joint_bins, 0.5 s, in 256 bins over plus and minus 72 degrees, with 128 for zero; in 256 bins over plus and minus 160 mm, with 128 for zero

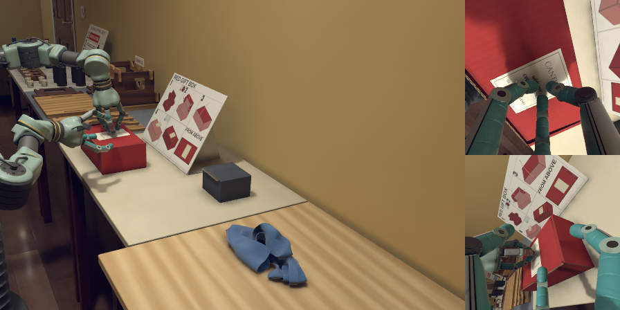R joints 52 56 -66 139 22 -75 -83, 539 -169 158, 92 30 -24, -26 1 -97, 88, tips 0 -52 147, 45 26 147, -45 26 147. L joints 97 6 -95 64 -121 100 38, 622 -3 116, 18 -1 -98, 97 16 18, 14, tips 0 14 147, 13 -8 147, -13 -7 147. Torso joints 286. Base. Camera 169 -1548 635, 49 79 -36, 86 -51 5

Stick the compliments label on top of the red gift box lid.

129 146 131 123 127 153 122 159 128 128 128 128 128 128 128 128 128 129 130 130 132 126 131 129 23 128 128 128 128 128 128 128 128 128 128 128 128 128
